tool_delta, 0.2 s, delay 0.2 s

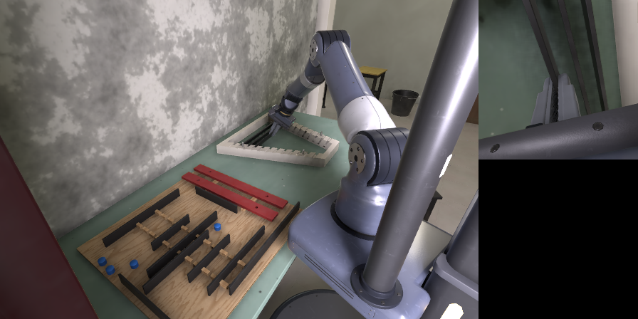R 140 568 1146, -34 91 26, -74 -42 52, 5. Base. Camera 615, -1 53 85, 100 3 0

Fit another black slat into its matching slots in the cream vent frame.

R499500514499501501495 B500500500
